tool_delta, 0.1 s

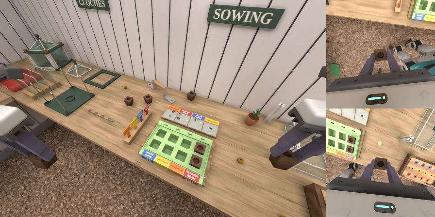R 330 329 150, 0 100 0, 97 0 -26, 43. L -329 328 150, 0 100 0, 98 0 -18, 43. Base. Head 0 46. Camera 561, 0 72 69, 100 0 0

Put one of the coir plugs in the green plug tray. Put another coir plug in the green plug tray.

R499500500500500500495 L499500500500501500495 B531498450
